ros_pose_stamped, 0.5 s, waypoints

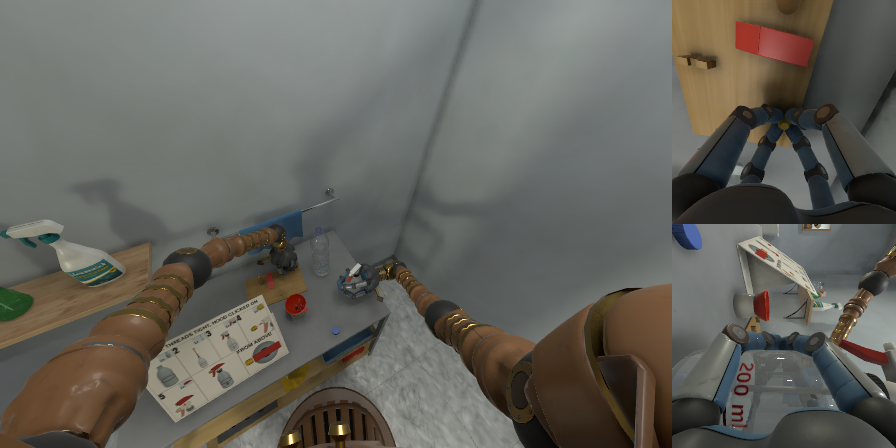R 580 -96 132, -15 99 1, 70 9 71, 4, tips 0 -18 174, 5 -4 173, -5 5 173, -19 2 171. L 766 152 26, 0 0 -100, 33 94 0, 13, tips 0 17 178, 16 0 179, 0 -15 179, -16 0 178. Base. Camera 118 -12 1038, 67 -9 -74, -14 -99 0
right_pose: {position: {x: 0.5800, y: -0.0961, z: 0.1322}, orientation: {x: -0.219, y: -0.667, z: -0.637, w: 0.318}}
right_gripper: {position: 0.0037}
right_thumb: {thumb_x: 0.0000, thumb_y: -0.0179, thumb_z: 0.1739}
right_index: {index_x: 0.0048, index_y: -0.0043, index_z: 0.1732}
right_middle: {middle_x: -0.0049, middle_y: 0.0054, middle_z: 0.1734}
right_ring: {ring_x: -0.0194, ring_y: 0.0015, ring_z: 0.1714}
left_pose: {position: {x: 0.7658, y: 0.1518, z: 0.0259}, orientation: {x: -0.169, y: -0.986, z: 0.001, w: 0.000}}
left_gripper: {position: 0.0125}
left_thumb: {thumb_x: 0.0000, thumb_y: 0.0170, thumb_z: 0.1784}
left_index: {index_x: 0.0158, index_y: 0.0004, index_z: 0.1785}
left_middle: {middle_x: -0.0002, middle_y: -0.0151, middle_z: 0.1785}
left_ring: {ring_x: -0.0164, ring_y: -0.0002, ring_z: 0.1782}
base: {forward: 0.0000, left: 0.0000, turn_left: 0.000}

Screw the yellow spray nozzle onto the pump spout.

right_pose: {position: {x: 0.5901, y: -0.1006, z: 0.1414}, orientation: {x: -0.232, y: -0.665, z: -0.640, w: 0.307}}
right_gripper: {position: 0.0000}
right_thumb: {thumb_x: 0.0000, thumb_y: -0.0078, thumb_z: 0.1684}
right_index: {index_x: -0.0127, index_y: -0.0002, index_z: 0.1611}
right_middle: {middle_x: 0.0004, middle_y: -0.0131, middle_z: 0.1604}
right_ring: {ring_x: -0.0089, ring_y: 0.0002, ring_z: 0.1665}
left_pose: {position: {x: 0.7652, y: 0.1505, z: 0.0474}, orientation: {x: -0.151, y: -0.988, z: 0.005, w: 0.001}}
left_gripper: {position: 0.0004}
left_thumb: {thumb_x: 0.0000, thumb_y: 0.0052, thumb_z: 0.1719}
left_index: {index_x: -0.0018, index_y: 0.0003, index_z: 0.1686}
left_middle: {middle_x: 0.0000, middle_y: 0.0025, middle_z: 0.1686}
left_ring: {ring_x: -0.0004, ring_y: 0.0007, ring_z: 0.1692}
base: {forward: 0.0001, left: -0.0001, turn_left: 0.000}
